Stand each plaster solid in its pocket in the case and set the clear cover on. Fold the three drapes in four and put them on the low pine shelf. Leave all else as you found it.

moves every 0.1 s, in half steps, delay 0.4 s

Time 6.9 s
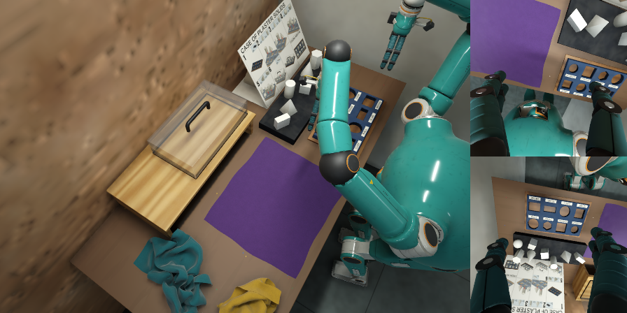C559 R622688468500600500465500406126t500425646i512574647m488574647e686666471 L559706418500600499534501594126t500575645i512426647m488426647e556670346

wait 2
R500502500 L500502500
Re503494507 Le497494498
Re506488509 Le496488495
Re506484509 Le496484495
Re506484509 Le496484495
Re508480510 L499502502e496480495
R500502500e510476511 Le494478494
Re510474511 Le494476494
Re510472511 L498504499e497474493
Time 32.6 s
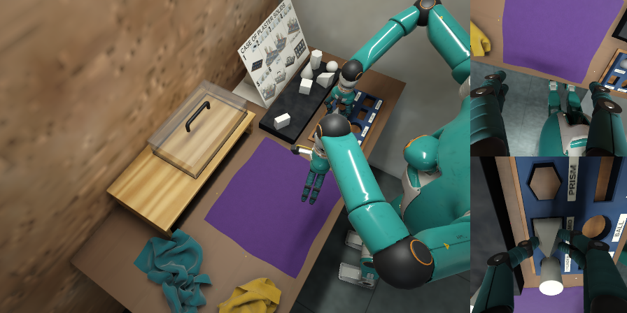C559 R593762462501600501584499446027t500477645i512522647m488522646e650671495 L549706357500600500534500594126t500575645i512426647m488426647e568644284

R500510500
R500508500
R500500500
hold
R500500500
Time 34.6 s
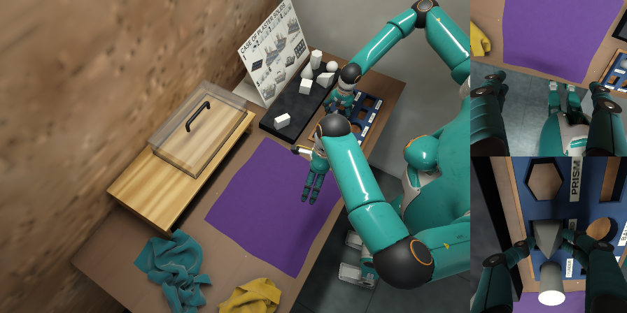C559 R593766462501600501584500446044t500469646i512530647m488530647e649673495 L549706357500600500534500594126t500575645i512426647m488426647e568644284

R500484500
R500462500
R500440500
R500428504501500498500
R495426516
R488436530
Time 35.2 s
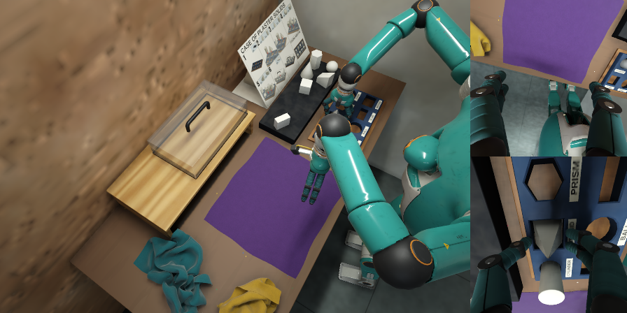C559 R593764462501600501584499446053t500464646i512535647m488535646e649672495 L549706357500600500534500594126t500575645i512426647m488426647e568644284

R480460551
R473482570500498500500
R472492576
R472494576
R472494576e492500498
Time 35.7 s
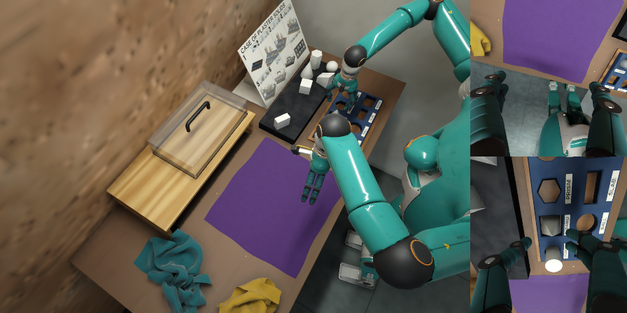C559 R591746465501600501584499446053t500464646i512535647m488535646e654665495 L549706357500600500534500594126t500575645i512426647m488426647e568644284

R472496576502498501500e486500496
R471494578
R472496576
R472494576
R472494576500498500500
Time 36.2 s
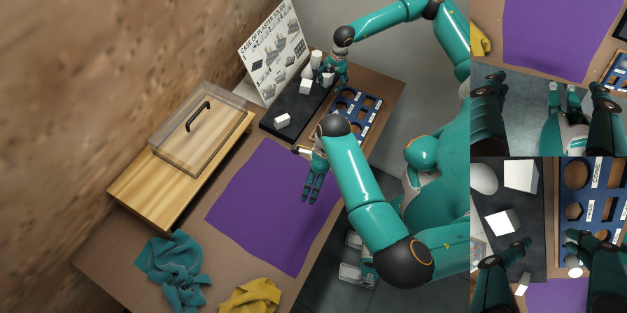C559 R584743485502600500585498447053t500464646i512535647m488535646e654665495 L549706357500600500534500594126t500575645i512426647m488426647e568644284

R472494576
R473498575502498501500
R475516567
R480536556
R487558532
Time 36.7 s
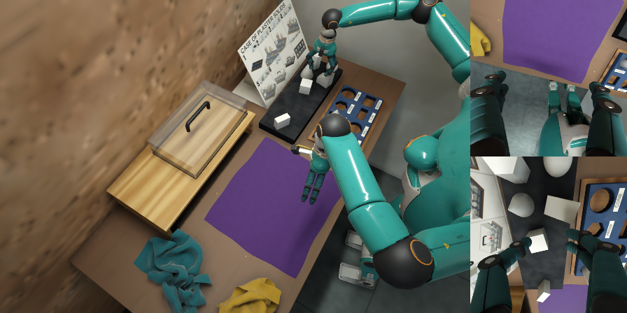C559 R577741507501600499586498449053t500464646i512535647m488535646e648668494 L549706357500600500534500594126t500575645i512426647m488426647e568644284

R495572511
R499564502
R500546500
R500524500
hold
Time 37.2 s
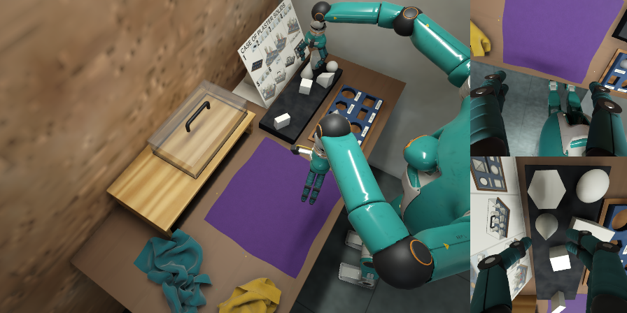C559 R571748522501600499586499450053t500464646i512535647m488535646e636678489 L549706357500600500534500594126t500575645i512426647m488426647e568644284

hold
hold
Rt500505500i500495500m500495500
hold
Rt500505500i500495500m500495500
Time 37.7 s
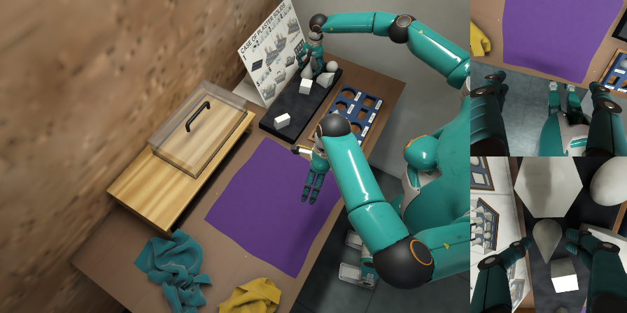C559 R571758523501600500586499449053t500464646i512535647m488535646e635683488 L549706357500600500534500594126t500575645i512426647m488426647e568644284

Rt500505500i500494500m500495500
Rt500505500i500494500m500495500
Rt500505500i500494500m500495500
Rt500505500i500494500m500495500
Rt500500499i500494500m500495500
Rt500498500i500494500m500495500
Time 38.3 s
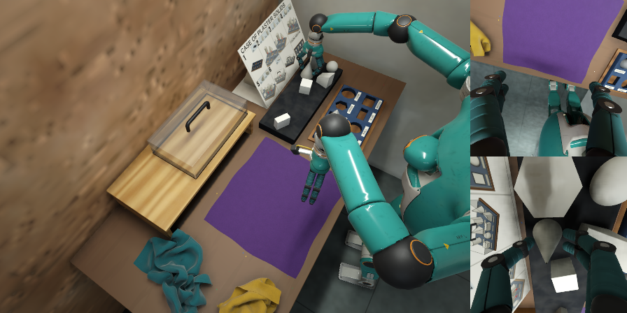C559 R571758523501600500586499449042t500470646i512529647m488529647e635683489 L549706357500600500534500594126t500575645i512426647m488426647e568644284

Rt500498500i500499500m500495500
Rm500495500
Ri500498499m500499500
Rt500505499i500495499m500498499
Rt500507498i500494498m500497498
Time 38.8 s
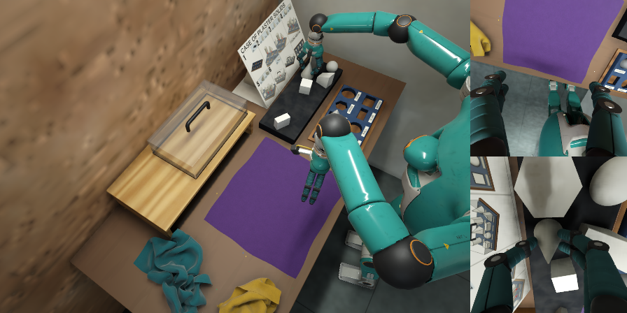C559 R571758523501600500586499449031t500473645i512521647m488522647e635683489 L549706357500600500534500594126t500575645i512426647m488426647e568644284

Rt500505499m500497499
Rt500506499m500496499
Ri500495499m500495499
Rt500507498
Ri500494499m500495499
R500492500t500508498m500494499
R500476500i500493498
R500456500t500508498m500494498
R500438500t500506498i500494498m500494498
R504430498t500505499i500495499m500495499
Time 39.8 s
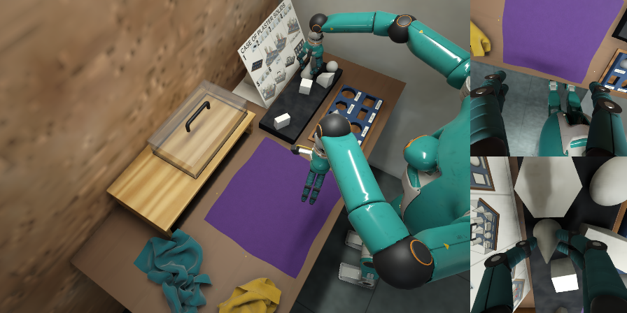C559 R571758523501600500586499449028t500474645i512519647m488520646e635683489 L549706357500600500534500594126t500575645i512426647m488426647e568644284

R511428493t500505499i500495499
R517450492t500499502i500500502m500500502
R510478495t500499502i500500502m500500502
Rt500500502i500499502m500498501
Rt500503501i500497501m500496501
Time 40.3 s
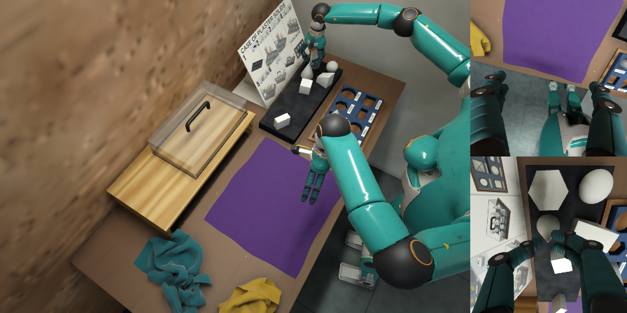C559 R571745522501600500586500449012t500483643i512511644m488512645e637676490 L549706357500600500534500594126t500575645i512426647m488426647e568644284

Ri500496500m500496500
Rt500504500i500495500m500495500
Rt500505500m500495500
R500502500t500496500i500510500m500509500
R497506501t500486500i500519500m500519500
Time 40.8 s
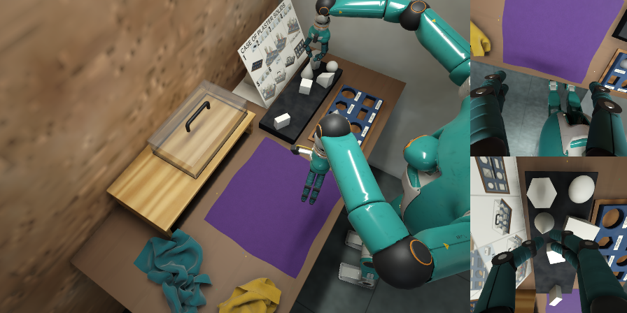C559 R573739521501600500586499449008t500485645i512509647m488510646e640672491 L549706357500600500534500594126t500575645i512426647m488426647e568644284

R493510503t500478500i500525500m500522500
R491514504t500481500i500522500m500522500
R489520503m500514500
R492522502501500503500
R496524502
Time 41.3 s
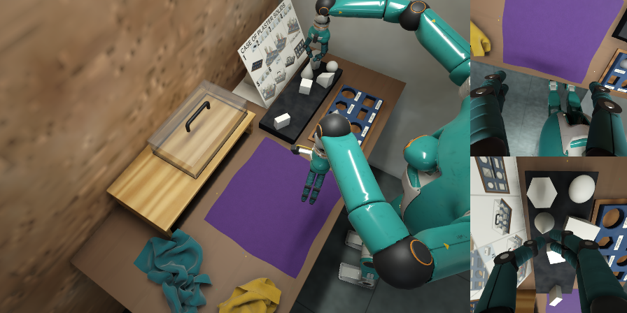C559 R573739521501600500586499449013t500483645i512513647m488513647e640672491 L549706357500600500534500594126t500575645i512426647m488426647e568644284

R499522502
R500524500
R500524500
R500524500
R500524500
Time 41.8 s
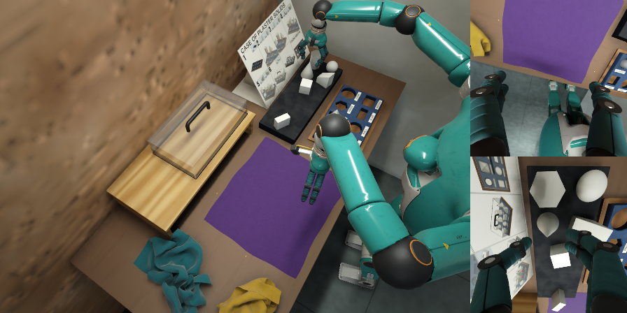C559 R571744522500600500586500449053t500464645i512534647m488534647e638676490 L549706357500600500534500594126t500575645i512426647m488426647e568644284

R500524500
R500524500
R498524499
R501524498
R501522498
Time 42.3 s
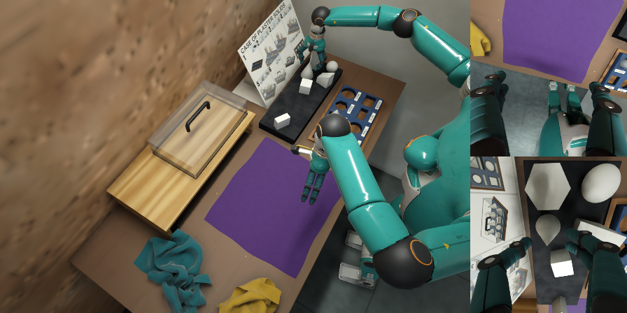C559 R571751522500600500586500449053t500464645i512535647m488535647e637679490 L549706357500600500534500594126t500575645i512426647m488426647e568644284

R500516500
R499512502
hold
hold
hold
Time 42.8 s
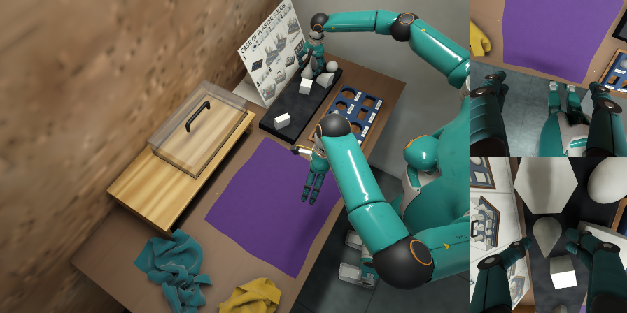C559 R571758522500600500586500449053t500464645i512535647m488535647e636682489 L549706357500600500534500594126t500575645i512426647m488426647e568644284

Rt500505500i500495500m500495500
hold
Rt500505500i500495500m500495500
Rt500505500i500495500m500495500
Rt500505500i500495500m500494500
Rt500505500i500495500m500494500
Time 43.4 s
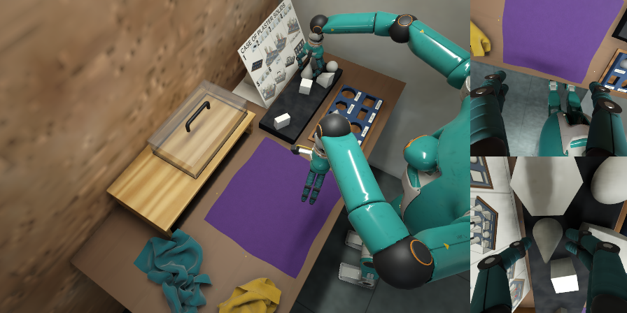C559 R571759522500600500586500449052t500465645i512534647m488534647e636683489 L549706357500600500534500594126t500575645i512426647m488426647e568644284

Rt500501500i500495500m500494500
Rt500499500i500495500m500494500
Ri500495500m500494500
Ri500500499m500494500
Rt500502499i500499499m500499499
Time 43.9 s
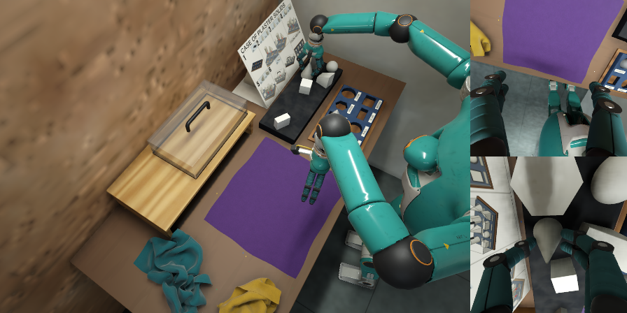C559 R571759522500600500586500449036t500473646i512526647m488525647e636683489 L549706357500600500534500594126t500575645i512426647m488426647e568644284

Rt500511497i500493498m500494498
Rt500516495i500489497m500490496
Rt500511497i500493498m500493497
Rt500512497i500491498m500491497
Rt500514496i500490497m500490496
Ri500489497m500489497
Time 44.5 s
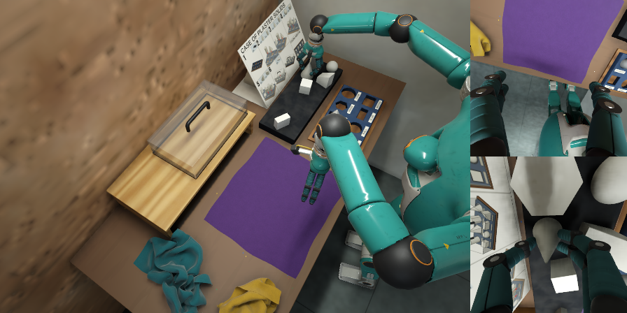C559 R571759522500600500586500449030t500474645i512521646m488520647e636683489 L549706357500600500534500594126t500575645i512426647m488426647e568644284

Rt500515496
hold
Rm500489496
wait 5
R500500500
R500496500
R500494500
R500494500
R500494500t500514495i500488496
R500492500
R500492500
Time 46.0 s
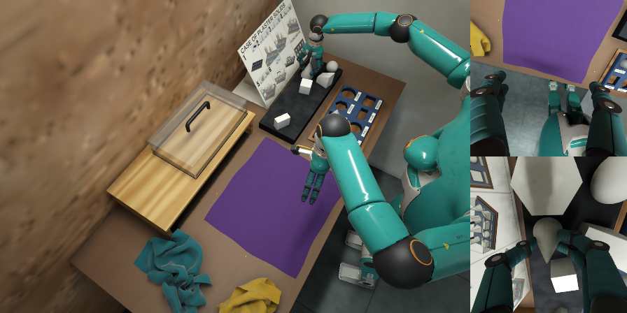C559 R571759522500600500586500449028t500475645i512521646m488519646e636683489 L549706357500600500534500594126t500575645i512426647m488426647e568644284

R500494500
R499496502i500487495m500489496
Rt500517494i500485495m500487496
Rt500519493i500483494m500485495
Rt500520493
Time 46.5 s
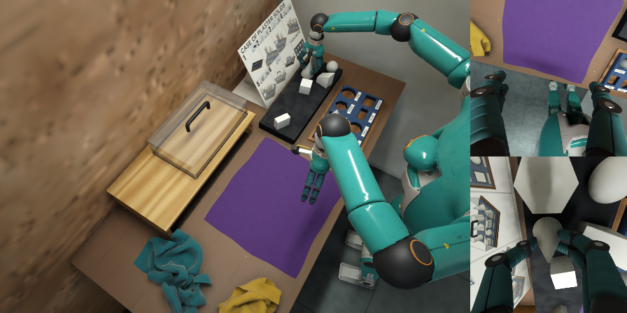C559 R571757522500600500586500449028t500475645i512521646m488519646e636682489 L549706357500600500534500594126t500575645i512426647m488426647e568644284

hold
hold
R501488498
R501476498
R500462500
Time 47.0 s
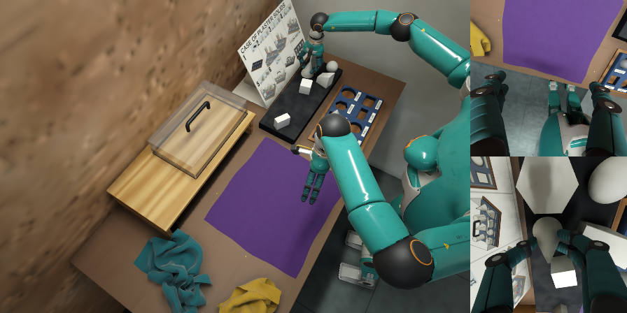C559 R571757522500600500586500449027t500475645i512521646m488518646e636682489 L549706357500600500534500594126t500575645i512426647m488426647e568644284

R500454500
R500448500
R503446499
R510452495
R519458488
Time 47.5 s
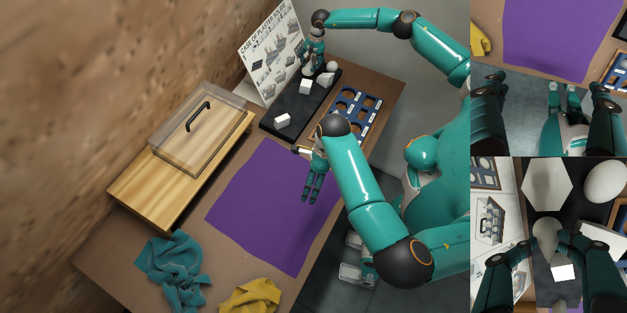C559 R571752522500600500586500449027t500475645i512521646m488518646e637679490 L549706357500600500534500594126t500575645i512426647m488426647e568644284

R532472482
R542486477
R546496474
R545500473498502499500
R545502473
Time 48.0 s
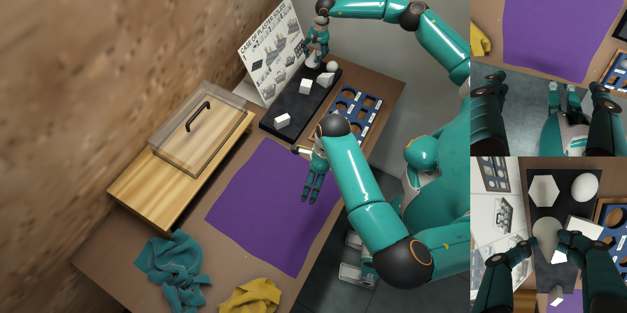C559 R573738521500600500586501449027t500475645i512521646m488518646e642672491 L549706357500600500534500594126t500575645i512426647m488426647e568644284

R545502473
R545502473
R545502473e545482504
R545500473
R545500473
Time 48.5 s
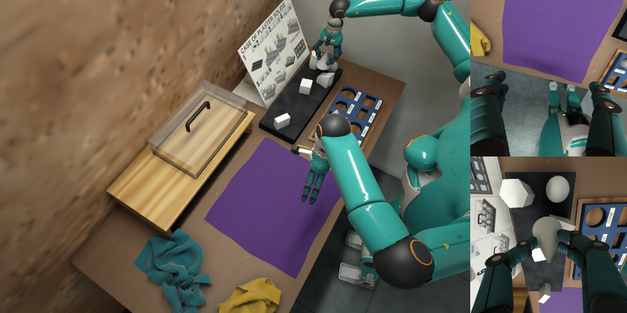C559 R585737514500600500586500449027t500475645i512521646m488518646e657667496 L549706357500600500534500594126t500575645i512426647m488426647e568644284

R545502473498502499500
R545502473
R546500474
R546502474
R544506475
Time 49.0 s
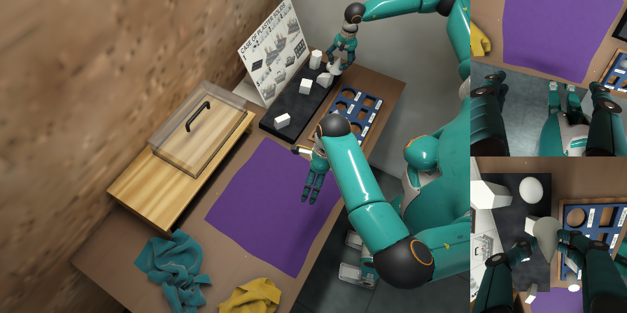C559 R597738506500600500586500448027t500475645i512521646m488518646e670664498 L549706357500600500534500594126t500575645i512426647m488426647e568644284

R541514476500502500500
R530528481i500482494
R520540487498500499500
R510548495
R503550499
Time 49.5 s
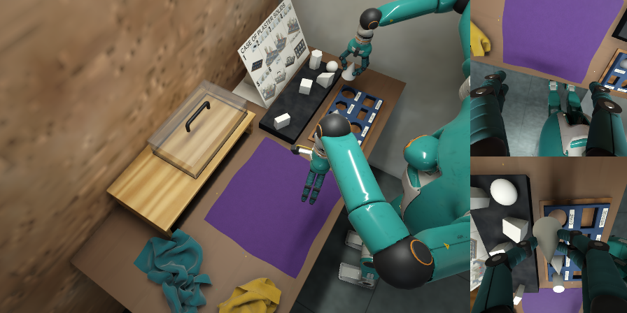C559 R610739499500600500585500448027t500476645i512521646m488518646e682662497 L549706357500600500534500594126t500575645i512426647m488426647e568644284

R500552500
R499550497
R499540497
R500528500
R502514501
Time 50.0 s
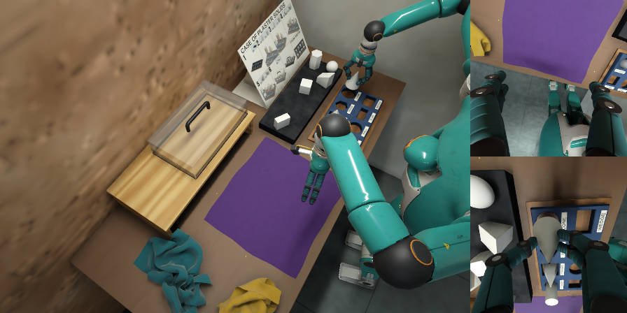C559 R615750496501600500585499447027t500475645i512521646m488518646e683664498 L549706357500600500534500594126t500575645i512426647m488426647e568644284

hold
hold
hold
R497500501497500501500
R497504501496502500500
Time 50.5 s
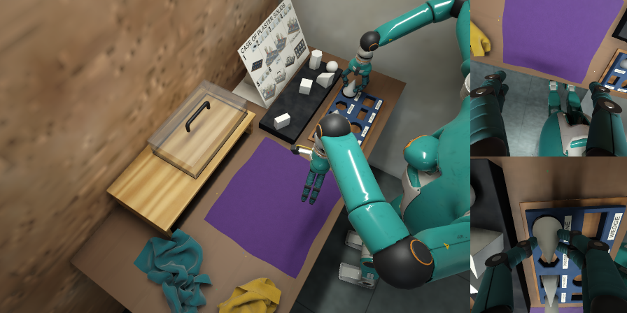C559 R615759496501600500585499447027t500475645i512521646m488518646e680667498 L549706357500600500534500594126t500575645i512426647m488426647e568644284

R499506502496502500500
R499508502497500498500
R500508500
R500510500
R500510500
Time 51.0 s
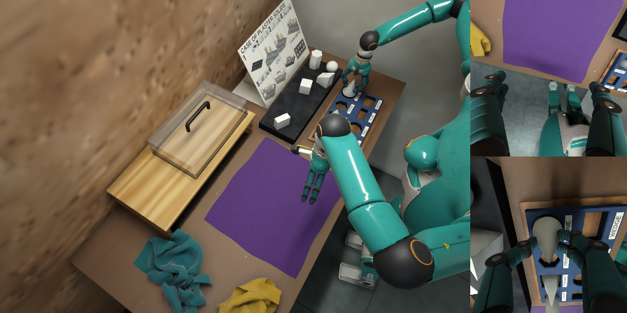C559 R615760496501600498584498447027t500475645i512521646m488518646e680667499 L549706357500600500534500594126t500575645i512426647m488426647e568644284

R500510500
R500510500i500482492m500486495
R500510500
R500510500e496496500
R500510500
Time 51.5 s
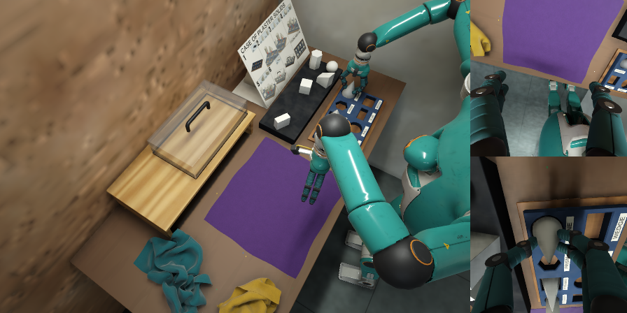C559 R615763497502600497585497447027t500475645i512521646m488518646e679668499 L549706357500600500534500594126t500575645i512426647m488426647e568644284

R498510499
R501510498
R500504500
R500500500
hold
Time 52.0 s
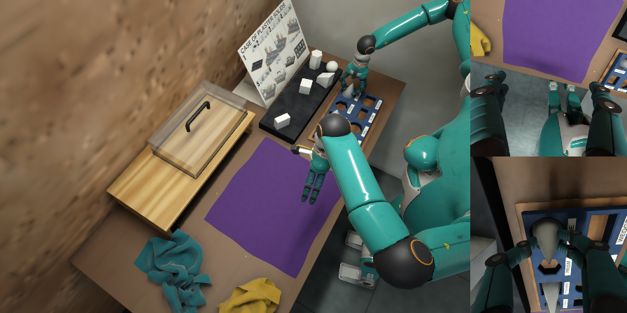C559 R615766497502600497585497447027t500475645i512520646m488518646e677668499 L549706357500600500534500594126t500575645i512426647m488426647e568644284

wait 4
Rt500512496i500489496m500492497
Rt500502500i500498500m500499500
Rt500499500i500501500m500501500
Rt500498500i500502500m500503500
Rt500497500i500503500m500504500
Rt500494500i500507500m500509500
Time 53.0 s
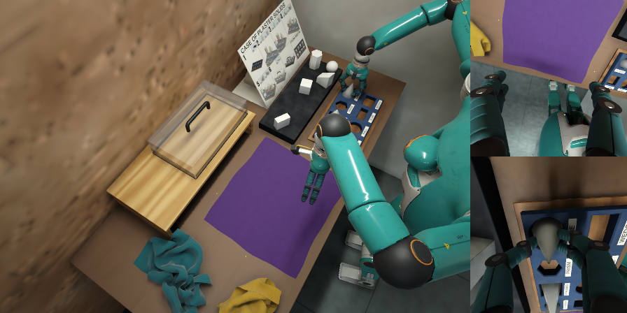C559 R614766497502600497585497447027t500475645i512520646m488518646e677669499 L549706357500600500534500594126t500575645i512426647m488426647e568644284

Rt500485500i500516500m500518500
Rt500489500
Ri500510500
hold
hold
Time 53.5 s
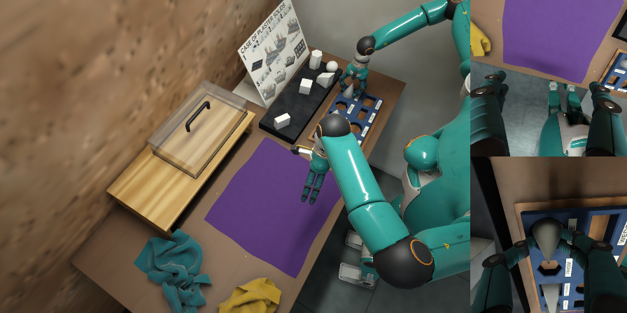C559 R615766497502600497585497447039t500469646i512526646m488525647e677669499 L549706357500600500534500594126t500575645i512426647m488426647e568644284

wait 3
R500482500
R500460500
R500438500
R501426503
R490424513500504500500
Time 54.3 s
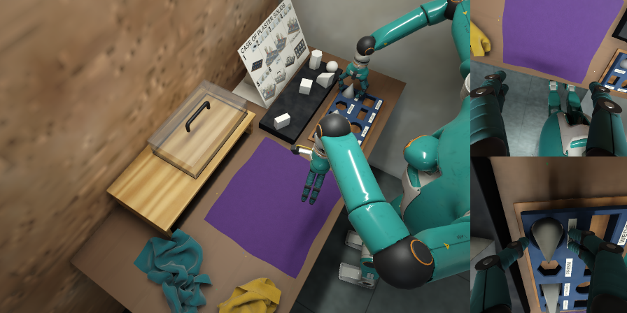C559 R615766497502600497585497447061t500460646i512538646m488539646e677669499 L549706357500600500534500594126t500575645i512426647m488426647e568644284

R479434527500510500500
R463458545500516500500
R450480558503522499500
R444492564503524499500
R444492564502524501500
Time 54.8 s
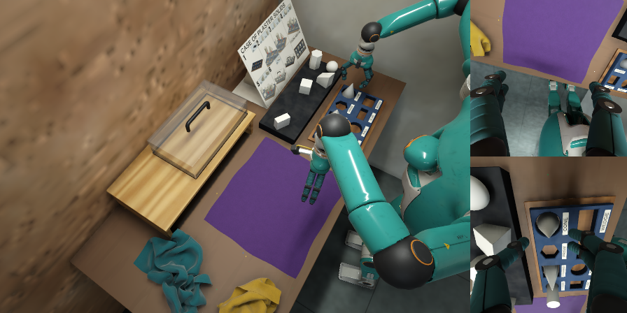C559 R614749498501600497584498446061t500460646i512539646m488539646e682664498 L549706357500600500534500594126t500575645i512426647m488426647e568644284

R447494564502524501500e438508497
R446494565503524499500e434508492
R444492564504524500500e430518492
R446494565503524499500
R448498565502524501500
